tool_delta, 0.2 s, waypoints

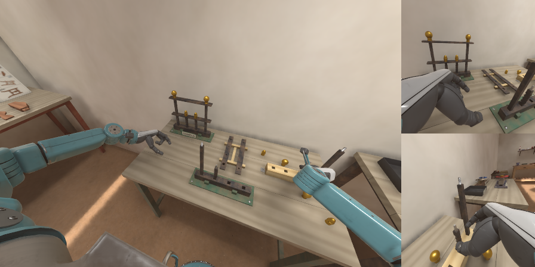R 472 498 332, 18 68 71, 97 0 -25, 25, tips 15 19 124, 15 74 125, 6 44 74. L -171 479 436, 66 71 -25, -35 0 -94, 36, tips 15 -11 124, 15 -82 125, 6 -43 75. Base. Head 21 42. Camera 656, 0 67 75, 100 0 0

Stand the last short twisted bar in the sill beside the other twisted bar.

R505514511493500507501t500500500i500500500m500500499 L500500500500500500499t500500500i500500500m500500500
